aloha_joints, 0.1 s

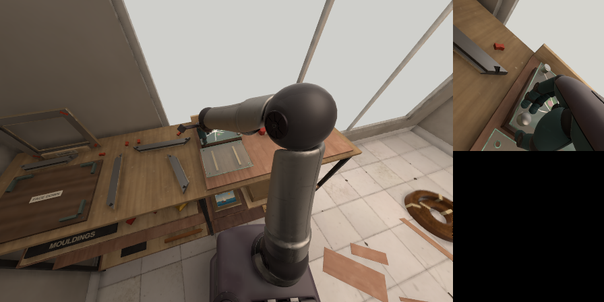R joints -13 24 17 100 -29 23 31, 549 239 68, -1 0 -100, 95 31 -1, 33, tips 14 23 124, 24 71 126, 6 71 125, -10 41 66, -22 39 59. Torso joints 592. Base. Camera 18 151 613, 64 -3 -77, -5 -100 0
[-0.222, 0.418, 0.290, 1.745, -0.512, 0.403, 0.546, 0.34, 0.014, 0.023, 0.124, 0.024, 0.071, 0.126, 0.006, 0.071, 0.125, -0.010, 0.041, 0.066, -0.022, 0.039, 0.059, 0.592, 0.000, 0.000, 0.000]

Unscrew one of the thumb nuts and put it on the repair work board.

[-0.616, 0.444, -0.051, 1.679, -0.704, 0.648, 1.248, 0.34, 0.015, 0.023, 0.124, 0.023, 0.070, 0.125, 0.006, 0.071, 0.125, -0.010, 0.041, 0.066, -0.021, 0.039, 0.059, 0.592, 0.000, 0.000, 0.000]
